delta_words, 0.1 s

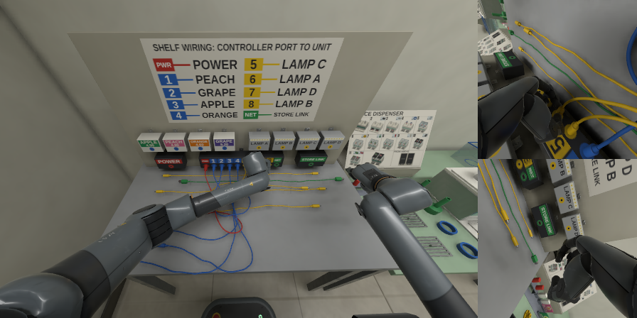R 453 474 361, 52 81 28, -24 -17 95, 16, tips 17 24 107, 26 68 109, 6 44 75, -13 41 67. L 73 562 524, -37 59 71, -91 -40 -14, 1, tips 17 -32 109, 25 -54 108, 6 -45 63, -14 -43 57. Base. Camera 617, 0 70 72, 100 0 0

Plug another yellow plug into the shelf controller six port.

R down 1 away 1 tipaway 0 open 1t500499500i500500500m500500500r500500500 L right 2 up 1 near 1 tipaway 0 close 1t504478487i499517487m500500500r500500500 B500500501
